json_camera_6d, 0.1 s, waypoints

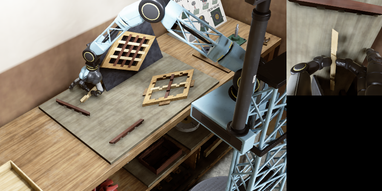R -288 -18 2226, -15 70 70, -86 -45 26, 8, tips 0 -18 158, 30 103 173, 0 13 160, -30 95 176. Camera 1450, 0 -77 -64
{"arm": {"position": [-0.288, -0.018, 2.226], "rotation": [-0.496, 0.558, -0.666, -0.856, -0.445, 0.264], "gripper": 0.008, "thumb": [0.000, -0.018, 0.158], "index": [0.030, 0.103, 0.173], "middle": [0.000, 0.013, 0.160], "ring": [-0.030, 0.095, 0.176]}}

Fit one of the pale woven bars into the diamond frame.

{"arm": {"position": [-0.279, -0.001, 2.190], "rotation": [-0.316, 0.610, -0.727, -0.935, -0.331, 0.128], "gripper": 0.000, "thumb": [0.000, -0.012, 0.155], "index": [0.030, 0.100, 0.174], "middle": [0.000, 0.003, 0.155], "ring": [-0.030, 0.095, 0.176]}}
